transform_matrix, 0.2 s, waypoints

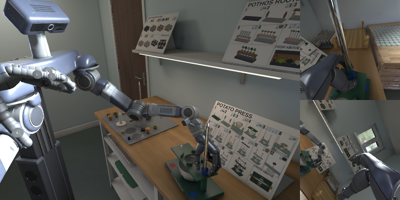R 321 -361 539, 67 23 -71, 36 73 58, 96, tips 15 -12 123, 21 106 124, 4 106 125, -13 107 122, -28 104 102. L 644 -10 132, -20 -42 -88, -91 42 0, 33, tips 16 -23 124, 24 -70 125, 6 -71 125, -10 -40 64, -21 -39 57. Base. Camera 568 -629 675, -19 91 -37, 98 18 -6
right matrix: -0.652 0.358 0.668 0.321 0.640 0.733 0.231 -0.361 -0.407 0.578 -0.707 0.539; gripper: 0.096; thumb: 0.015 -0.012 0.123; index: 0.021 0.106 0.124; middle: 0.004 0.106 0.125; ring: -0.013 0.107 0.122; little: -0.028 0.104 0.102
left matrix: -0.374 -0.906 -0.199 0.644 -0.800 0.424 -0.425 -0.010 0.469 0.000 -0.883 0.132; gripper: 0.033; thumb: 0.016 -0.023 0.124; index: 0.024 -0.070 0.125; middle: 0.006 -0.071 0.125; ring: -0.010 -0.040 0.064; little: -0.021 -0.039 0.057
base: 0.000 0.000 0.000

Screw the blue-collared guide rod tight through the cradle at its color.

right matrix: -0.652 0.358 0.668 0.321 0.640 0.733 0.231 -0.360 -0.407 0.578 -0.707 0.539
left matrix: -0.346 -0.920 -0.185 0.644 -0.812 0.392 -0.431 -0.010 0.469 0.001 -0.883 0.131; gripper: 0.032; thumb: 0.015 -0.022 0.125; middle: 0.006 -0.070 0.125; ring: -0.010 -0.040 0.065; little: -0.021 -0.039 0.059
